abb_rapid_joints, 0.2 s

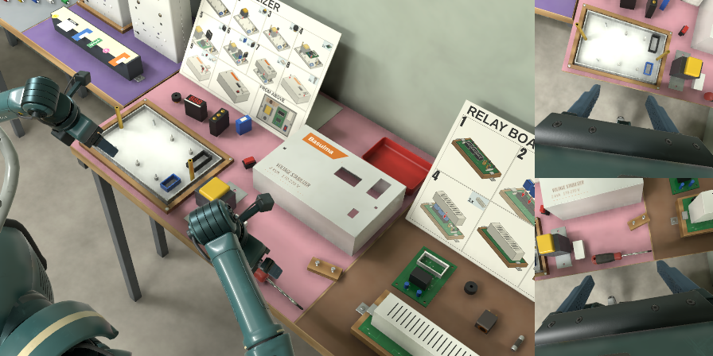R joints 65 55 -55 127 -116 99 60, 447 -219 173, 42 0 -91, 1 -100 0, 110. L joints 56 49 -43 127 -121 106 57, 448 219 179, 43 0 -90, 0 -100 1, 80. Torso joints 318. Base. Camera -68 -703 1214, 49 43 -76, 65 -76 0
T_ROB_R: MoveAbsJ [65.1,54.7,-55.1,126.5,-116.3,98.5,60.5], vmax, fine, tool0;
T_ROB_R: g_MoveTo 110.0;
T_ROB_L: MoveAbsJ [56.0,49.4,-42.7,126.5,-120.7,105.9,57.3], vmax, fine, tool0;
T_ROB_L: g_MoveTo 80.0;
Set_torso [317.5];
Set_base [0.0,0.0,0.0];

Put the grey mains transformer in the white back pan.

T_ROB_R: MoveAbsJ [65.2,54.6,-55.1,126.6,-116.3,98.6,60.5], vmax, fine, tool0;
T_ROB_L: MoveAbsJ [56.0,49.4,-42.6,126.6,-120.6,105.9,57.3], vmax, fine, tool0;
Set_base [50.4,-26.5,-0.4];
